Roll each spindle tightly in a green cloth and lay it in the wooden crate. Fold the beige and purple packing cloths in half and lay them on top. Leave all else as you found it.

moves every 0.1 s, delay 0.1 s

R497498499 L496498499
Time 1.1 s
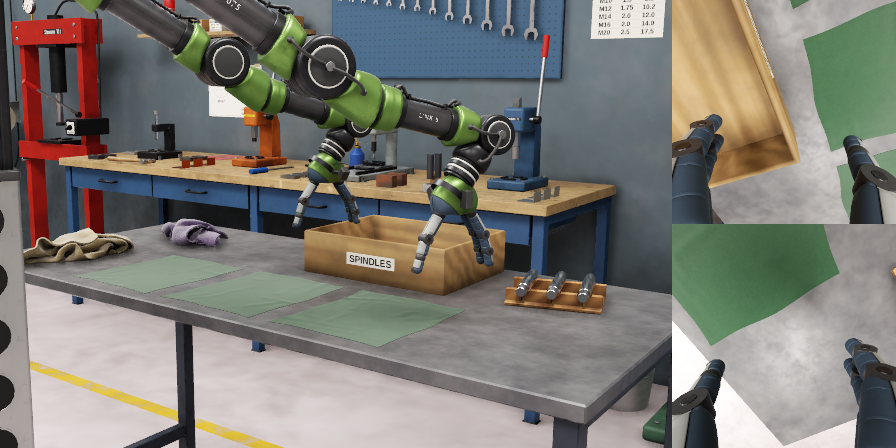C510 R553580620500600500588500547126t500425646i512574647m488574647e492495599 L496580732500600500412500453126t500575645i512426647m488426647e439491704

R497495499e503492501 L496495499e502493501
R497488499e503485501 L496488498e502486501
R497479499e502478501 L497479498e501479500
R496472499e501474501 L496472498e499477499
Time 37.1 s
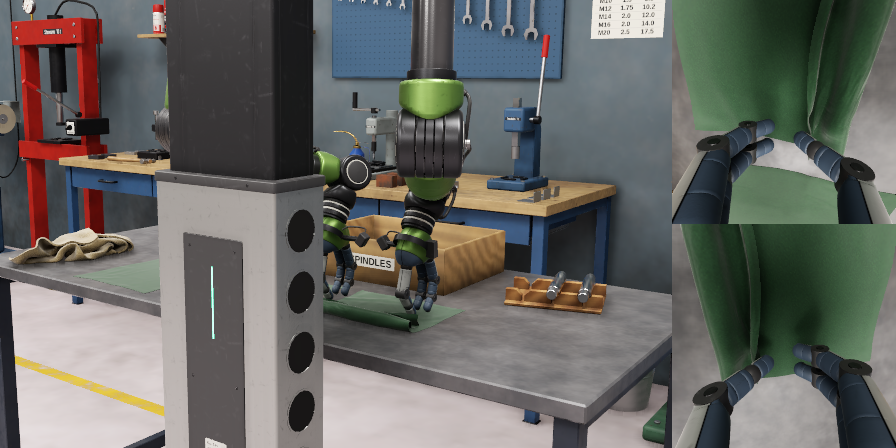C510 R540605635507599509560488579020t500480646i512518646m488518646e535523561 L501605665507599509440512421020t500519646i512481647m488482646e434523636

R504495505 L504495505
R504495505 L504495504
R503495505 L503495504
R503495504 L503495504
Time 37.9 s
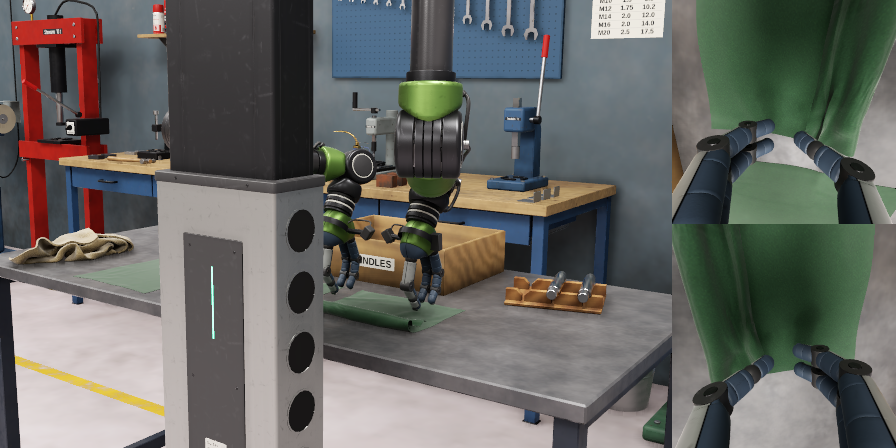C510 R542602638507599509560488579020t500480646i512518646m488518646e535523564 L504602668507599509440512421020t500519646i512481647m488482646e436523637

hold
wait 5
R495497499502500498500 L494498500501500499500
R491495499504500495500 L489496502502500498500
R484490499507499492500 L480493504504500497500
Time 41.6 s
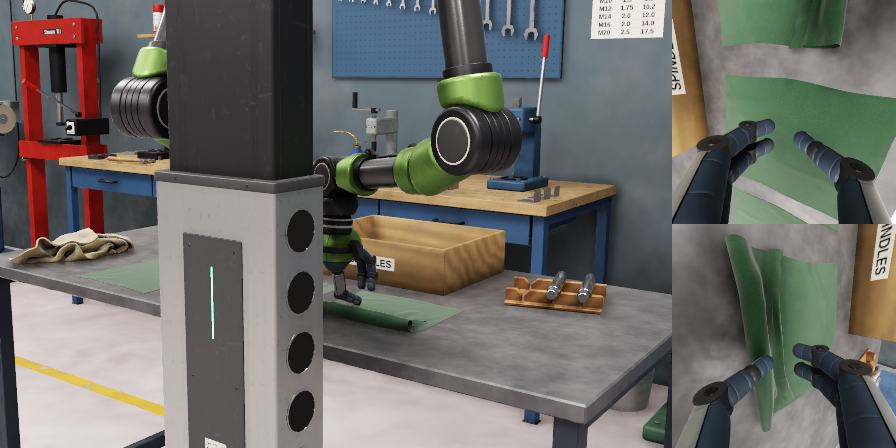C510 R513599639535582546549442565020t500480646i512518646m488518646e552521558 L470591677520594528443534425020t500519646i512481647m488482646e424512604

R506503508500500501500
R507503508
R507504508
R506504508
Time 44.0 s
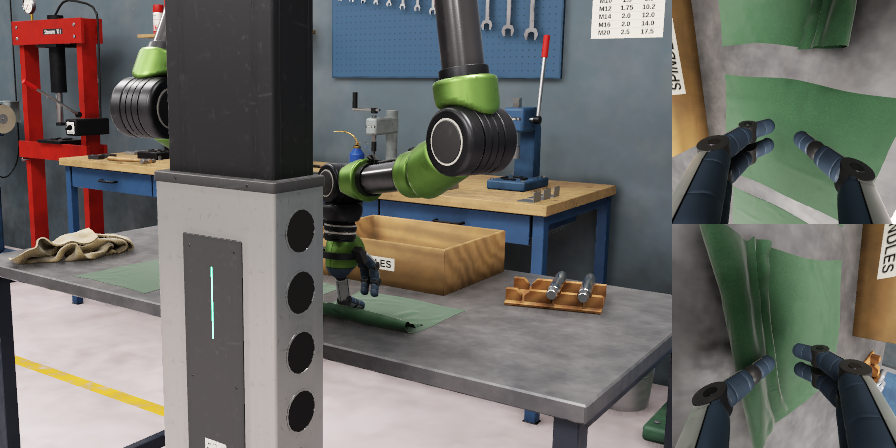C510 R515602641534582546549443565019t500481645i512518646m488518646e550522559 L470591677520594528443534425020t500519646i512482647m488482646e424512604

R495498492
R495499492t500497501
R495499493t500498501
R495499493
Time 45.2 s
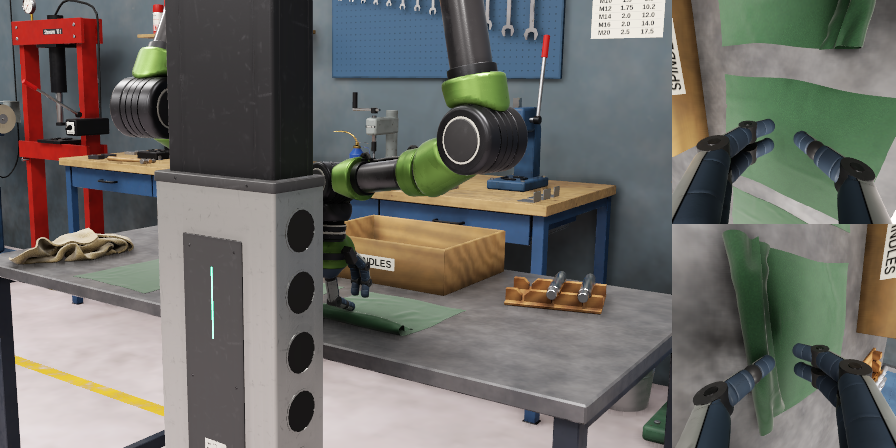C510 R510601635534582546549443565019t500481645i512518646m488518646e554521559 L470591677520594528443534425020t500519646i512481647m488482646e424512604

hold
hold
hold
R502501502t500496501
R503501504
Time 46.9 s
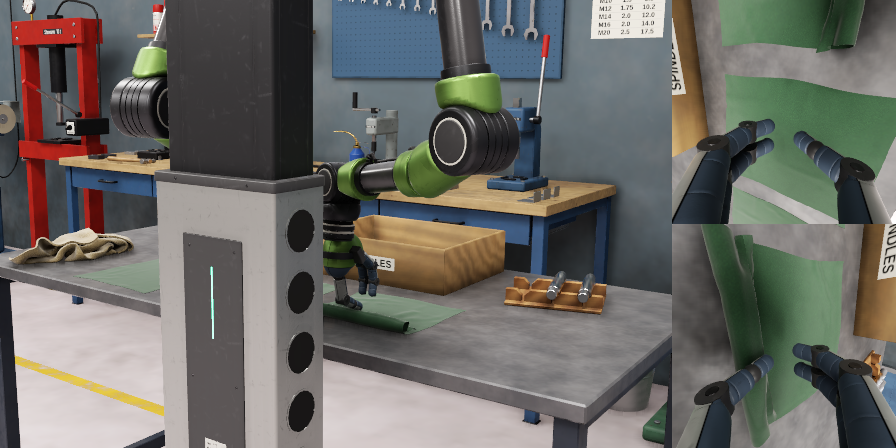C510 R514602640534582546550443566021t500480647i512518646m488518646e551522558 L470591677520594528443534425020t500519646i512481647m488482646e424512604

R505502507t500499499
R505502507
Rt500501499
hold
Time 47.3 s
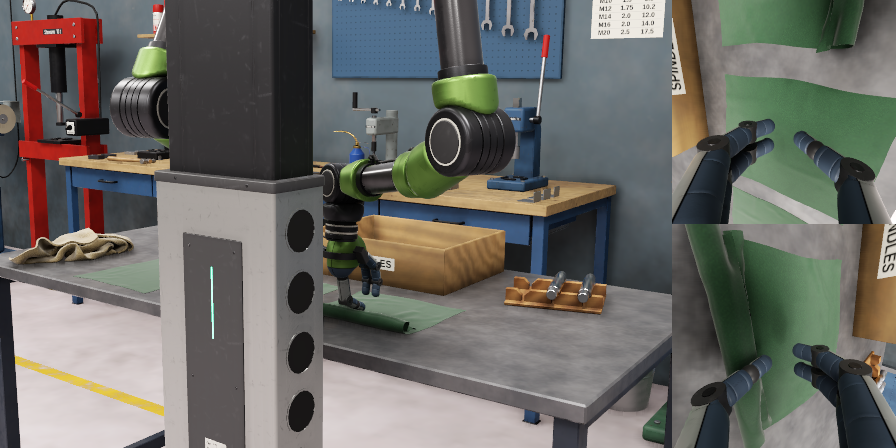C510 R516602642534582545550443566022t500478646i512518646m488518646e550522559 L470591677520594528443534425020t500519646i512481647m488482646e424512604

Rt500502499
Rt500502500
hold
hold
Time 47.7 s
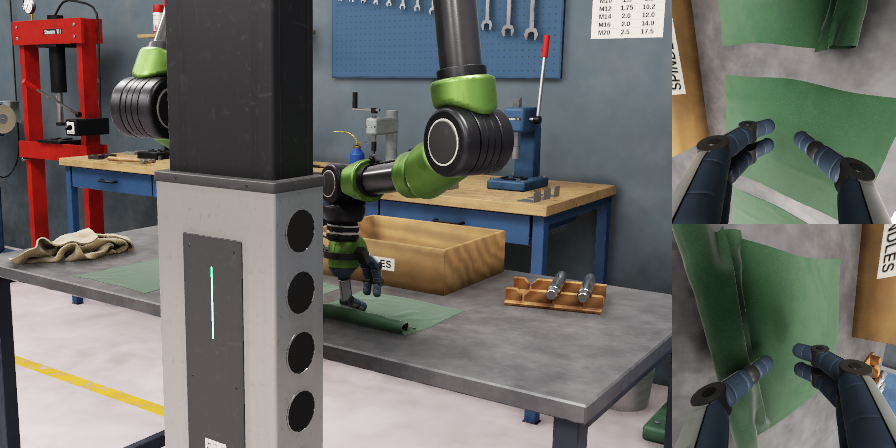C510 R516603643534582546549443566021t500480645i512518646m488518646e549522559 L470591677520594528443534425020t500519646i512481647m488482646e424512604

hold
R499498499502500498500
R499497497504500497500
R497494495506500495500
R496493493508500493500
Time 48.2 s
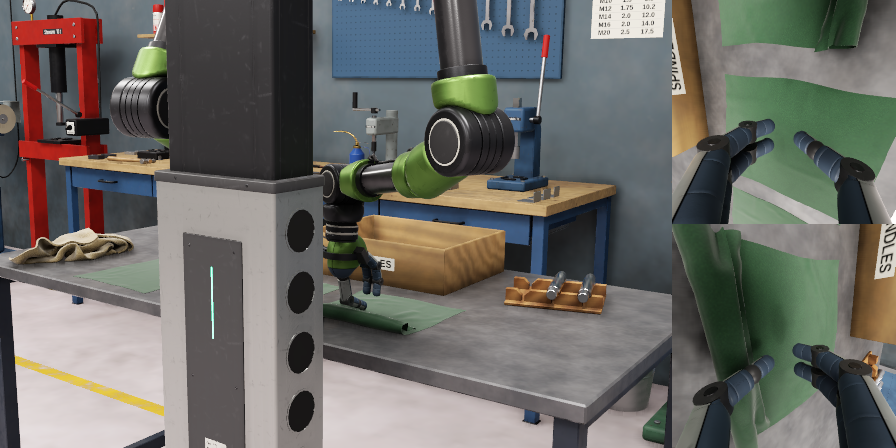C510 R516602643536581547549441565020t500481646i512518646m488518646e550522559 L470591677520594528443534425020t500519646i512482647m488482646e424512604

R494492491510500492500
R492493489512500491500
R491494488512500491500
R490497487511500491500
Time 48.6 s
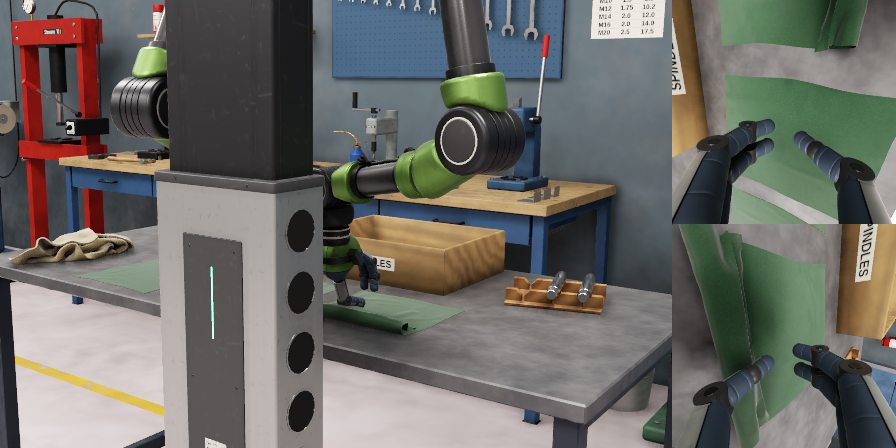C510 R514600640542572555543431558020t500481646i512518646m488518646e554521560 L470591677520594528443534425020t500519646i512482647m488482646e424512604

R490499488510500493500
R491502490509500494500
R494504492
R496506495
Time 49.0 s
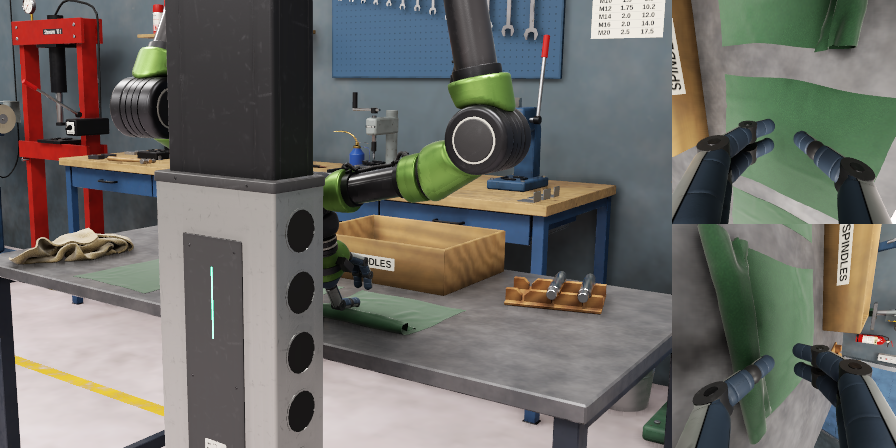C510 R511599636548561563537421549020t500481646i512518646m488518646e557521564 L470591677520594528443534425020t500519646i512482647m488482646e424512604

hold
hold
R500501499500500500500
hold
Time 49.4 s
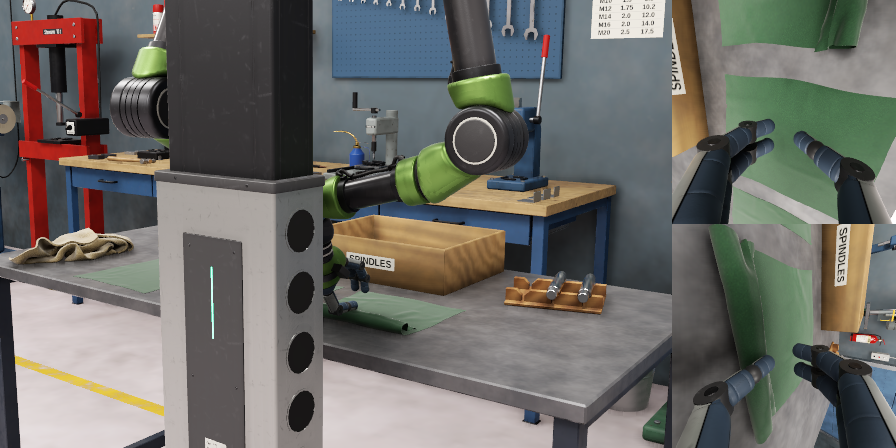C510 R510600635549559564535419547019t500481645i512518646m488518646e557522565 L470591677520594528443534425020t500519646i512482647m488482646e424512604

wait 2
R500501500t500498500
R500502500
R501502502
R503502503t500497501
R504501505
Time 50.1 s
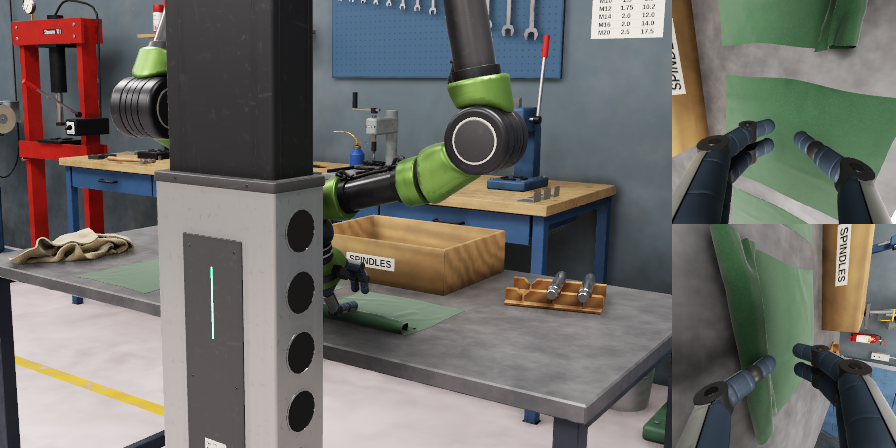C510 R510601635549559564535419547018t500483644i512518646m488518646e557522565 L470591677520594528443534425020t500519646i512481647m488482646e424512604

R505501506
R505501506t500495502
R505501506
R505501506t500494502
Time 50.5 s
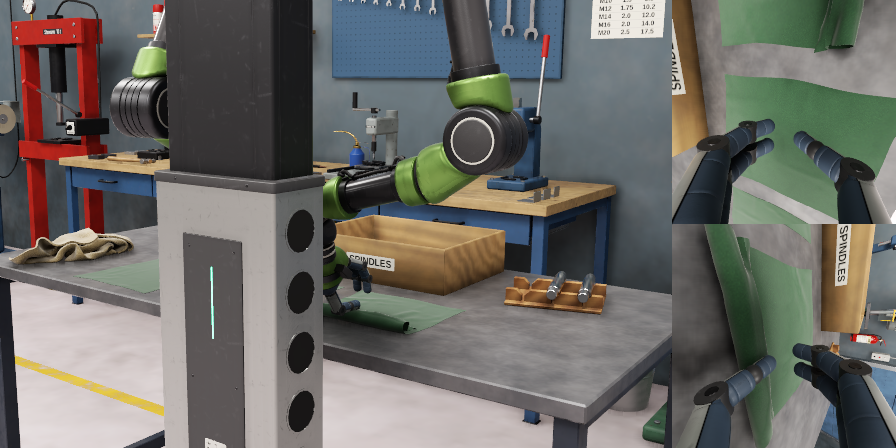C510 R512601637549559564535419547018t500483645i512518646m488518646e557522565 L470591677520594528443534425020t500519646i512481647m488482646e424512604

R506502506
R506502507t500494502
R506502506t500493502
R505502506
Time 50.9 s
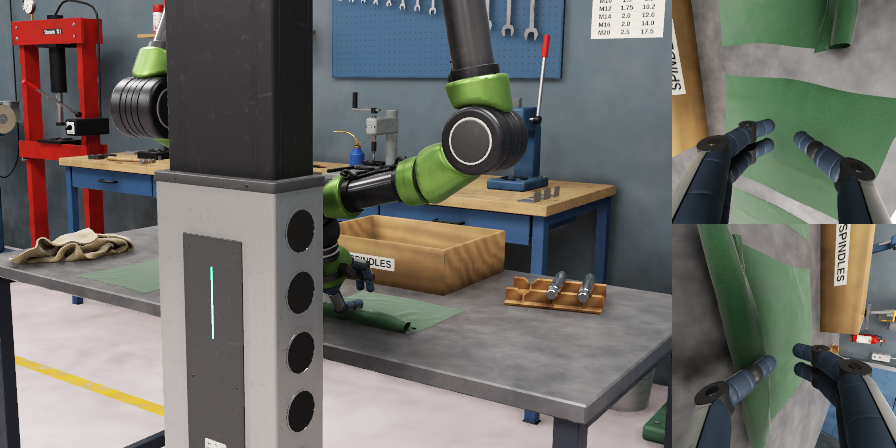C510 R513601639549559564536419547018t500483645i512518646m488518646e556522564 L470591677520594528443534425020t500519646i512481647m488482646e424512604

R505502506
R505502506t500492502
R506502507
R506502507
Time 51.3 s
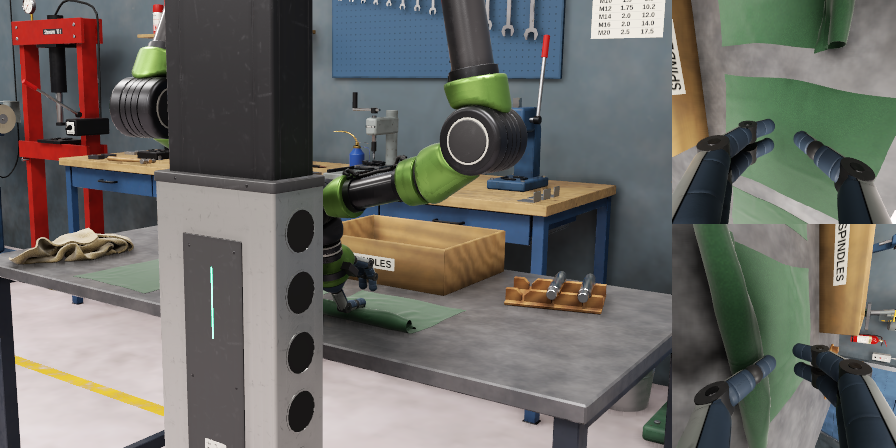C510 R515601641549559564536419547018t500483645i512518646m488518646e556522563 L470591677520594528443534425020t500519646i512481647m488482646e424512604

R506503507t500491502
R506503507
R506503507
R506503507
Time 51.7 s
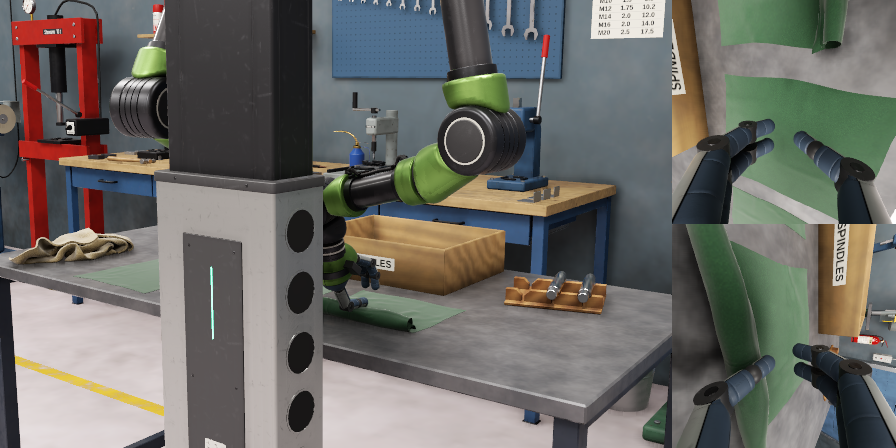C510 R516601643548560564536420548019t500482645i512518646m488518646e555522562 L470591677520594528443534425020t500519646i512481647m488482646e424512604

R507503507
hold
Rt500492502
hold
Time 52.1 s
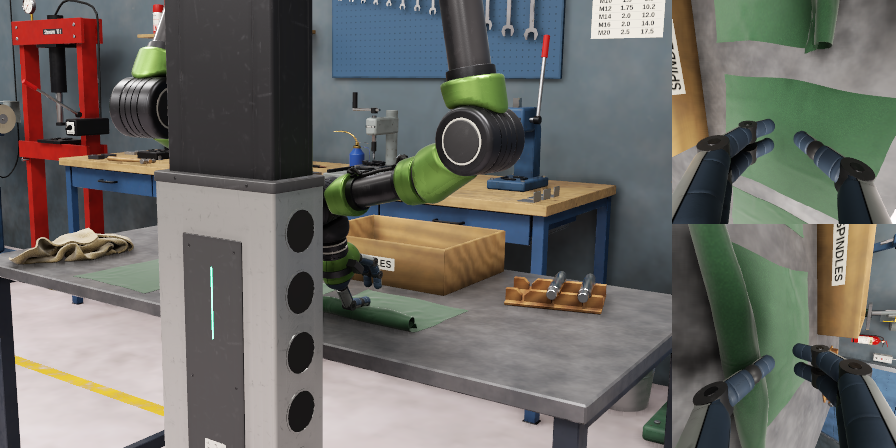C510 R517600644548560564536420548019t500481645i512518646m488518646e554522562 L470591677520594528443534425020t500519646i512482647m488482646e424512604

Rt500491502
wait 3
R502502501
R501502499
R499502497
R498502495
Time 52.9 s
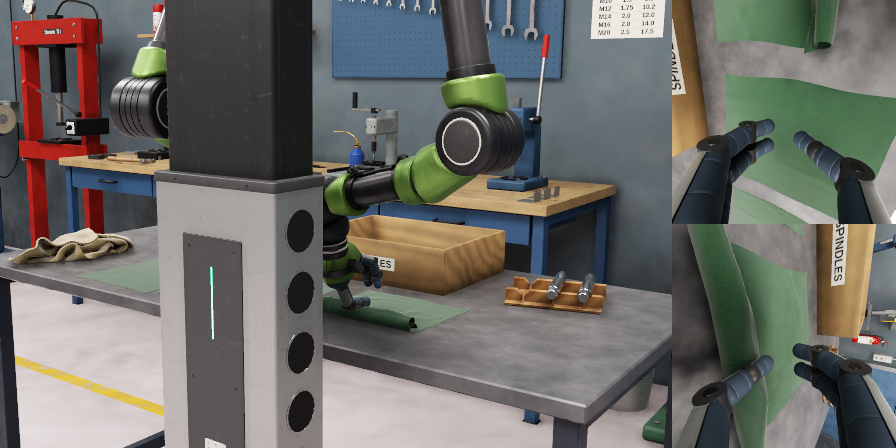C510 R517600644548560564536420547021t500480646i512518646m488518646e554522562 L470591677520594528443534425020t500519646i512482647m488482646e424512604

R497502493t500493502
R496502492
R495502492
R496502492
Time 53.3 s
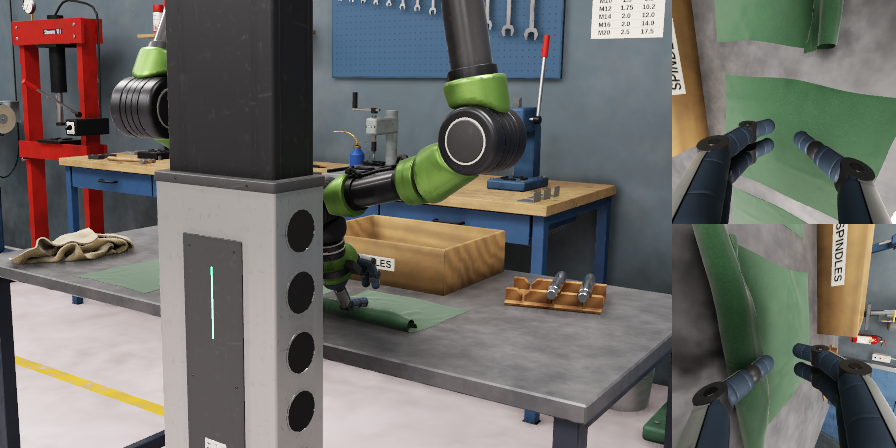C510 R515600642549559564536419547020t500480646i512518646m488518646e555522562 L470591677520594528443534425020t500519646i512482647m488482646e424512604

R496502492
R496502492
R495502492
R495502492
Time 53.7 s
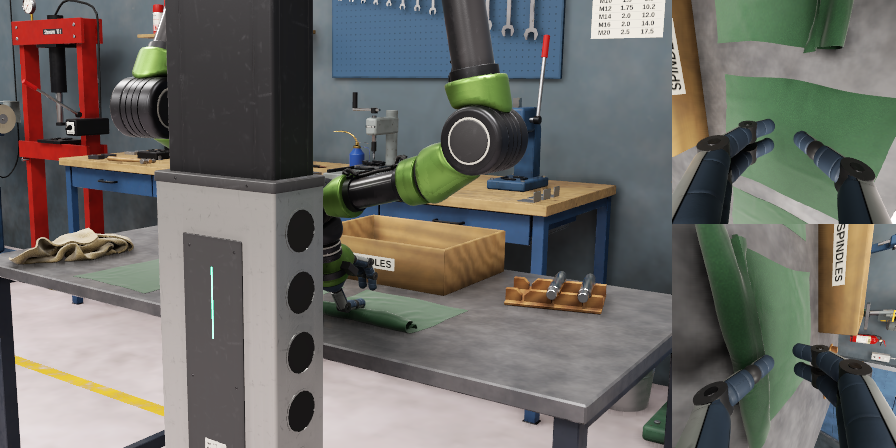C510 R514600640549559565536419547020t500481646i512518646m488518646e556522563 L470591677520594528443534425020t500519646i512481647m488482646e424512604

R495502492
R495501492
R495501492
R495501492
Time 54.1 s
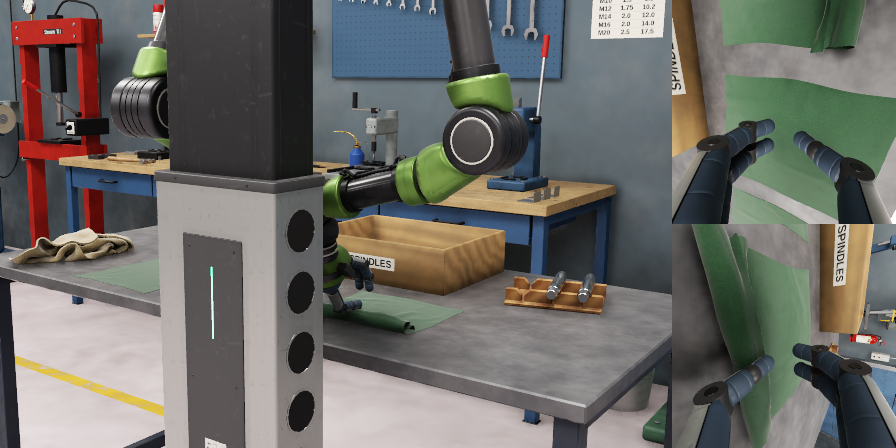C510 R512600638549559564535419547020t500481646i512518646m488518646e557522564 L470591677520594528443534425020t500519646i512481647m488482646e424512604

R495501493t500493501
R495501493
R495501493
R495502493
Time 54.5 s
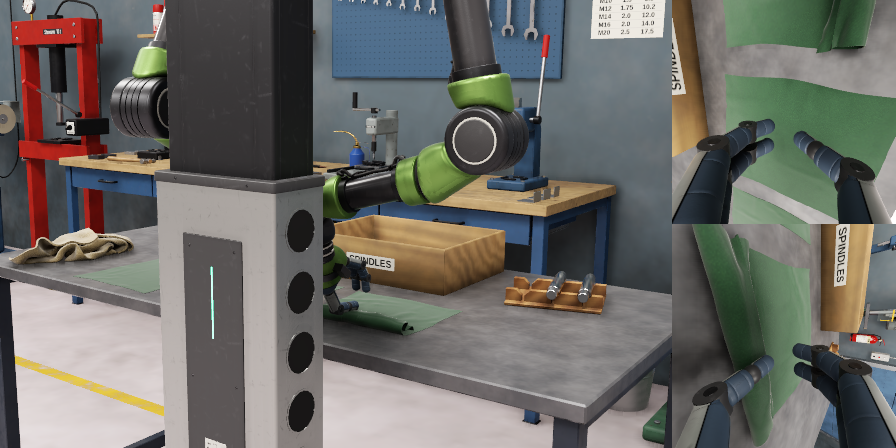C510 R511600636549559565535419547020t500481645i512518646m488518646e557522565 L470591677520594528443534425020t500519646i512482647m488482646e424512604

R495502493
R495502493
R496502493t500493502
hold
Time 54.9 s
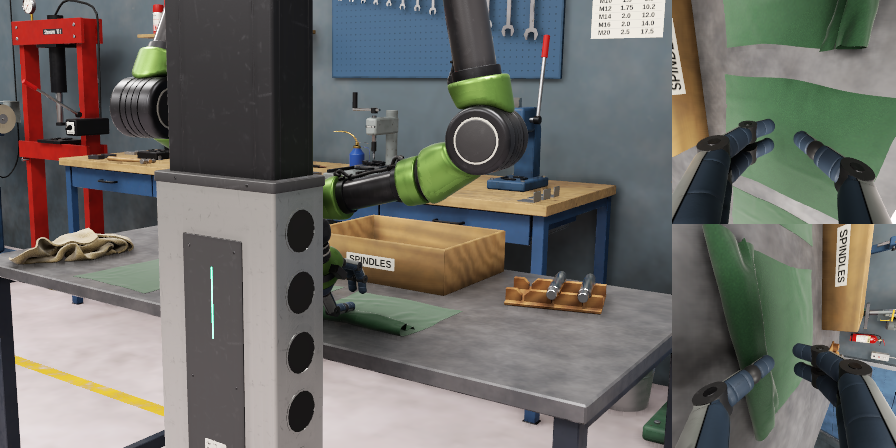C510 R509600634549559565535419547020t500481645i512518646m488518646e557522566 L470591677520594528443534425020t500519646i512481647m488482646e424512604

hold
hold
hold
R501498500498500501500t500488501i500505500m500505500
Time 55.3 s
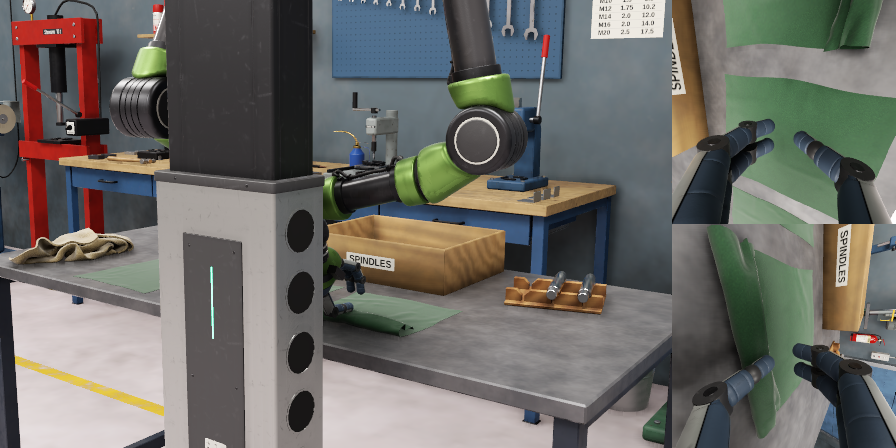C510 R508600633549559565535419547019t500481645i512518646m488518646e558522567 L470591677520594528443534425020t500519646i512481647m488482646e424512604

R503495500496500502500t500480501i500511500m500511500
R504495500492501504500t500478500
R506498500488502505500t500480500
R507502499484502506500
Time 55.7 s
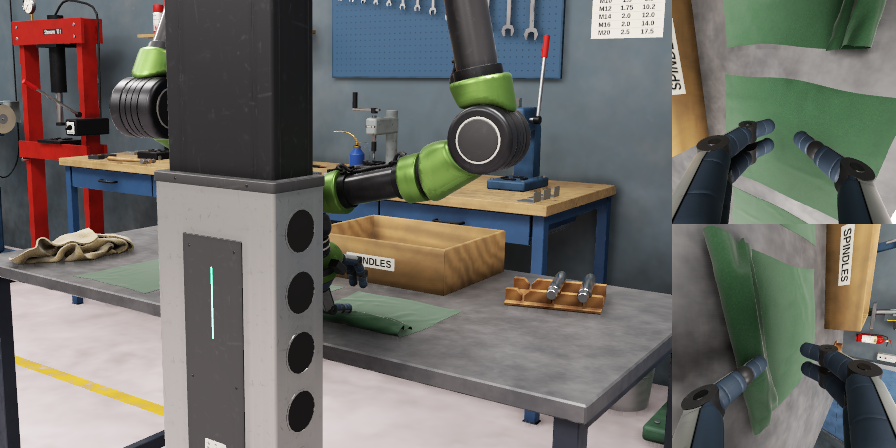C510 R509599633547563561538423551039t500470645i512527646m488527646e558521565 L470591677520594528443534425020t500519646i512482647m488482646e424512604

R506504498483502507500t500488501
R503503498483501509500t500504500
R500502498484501511500t500511500
R497501499484500513500t500511500
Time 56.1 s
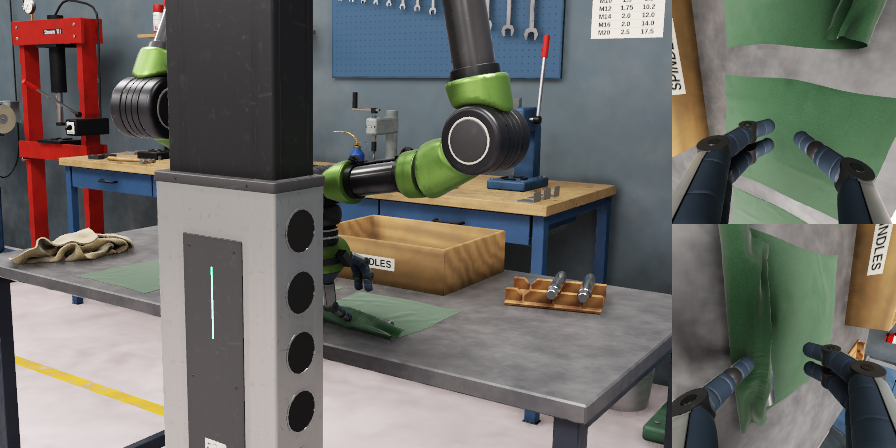C510 R510600632543577547545437563051t500460645i512529646m488529646e556521562 L470591677520594528443534425020t500519646i512481647m488482646e424512604

R495499500486500514500t500507500
R494498501486500515500
R495499501487500515500
R497502501486500515500
